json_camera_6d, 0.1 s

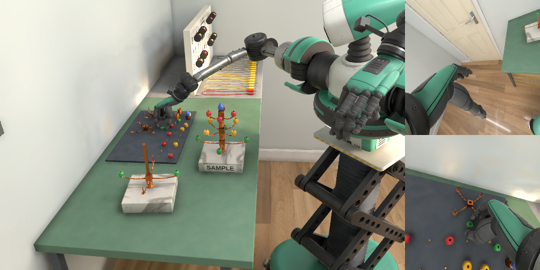R -167 -38 1554, -7 96 26, -88 -19 45, 16, tips 15 25 124, 15 69 125, 6 44 74, -10 40 66, -21 39 60. L 311 -25 750, 6 88 47, 86 -29 43, 96, tips 15 12 123, 21 -106 124, 4 -106 125, -13 -107 122, -28 -104 102. Base. Camera 1537, -6 -88 -47
{"right": {"position": [-0.167, -0.038, 1.554], "rotation": [-0.478, 0.193, -0.857, -0.875, -0.187, 0.446], "gripper": 0.016, "thumb": [0.015, 0.025, 0.124], "index": [0.015, 0.069, 0.125], "middle": [0.006, 0.044, 0.074], "ring": [-0.010, 0.040, 0.066], "little": [-0.021, 0.039, 0.060]}, "left": {"position": [0.311, -0.025, 0.750], "rotation": [-0.511, -0.379, 0.771, 0.857, -0.285, 0.428], "gripper": 0.096, "thumb": [0.015, 0.012, 0.123], "index": [0.021, -0.106, 0.124], "middle": [0.004, -0.106, 0.125], "ring": [-0.013, -0.107, 0.122], "little": [-0.028, -0.104, 0.102]}, "base": [0.000, 0.000, 0.000]}

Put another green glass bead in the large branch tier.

{"right": {"position": [-0.167, -0.037, 1.554], "rotation": [-0.479, 0.193, -0.856, -0.875, -0.188, 0.447], "gripper": 0.016, "thumb": [0.015, 0.026, 0.124], "index": [0.015, 0.068, 0.125], "middle": [0.006, 0.044, 0.075], "ring": [-0.010, 0.040, 0.066], "little": [-0.022, 0.039, 0.059]}, "left": {"position": [0.311, -0.025, 0.750], "rotation": [-0.511, -0.379, 0.771, 0.857, -0.286, 0.428], "gripper": 0.096, "thumb": [0.015, 0.012, 0.123], "index": [0.021, -0.106, 0.124], "middle": [0.004, -0.106, 0.125], "ring": [-0.013, -0.107, 0.122], "little": [-0.028, -0.104, 0.102]}, "base": [0.000, 0.000, 0.000]}
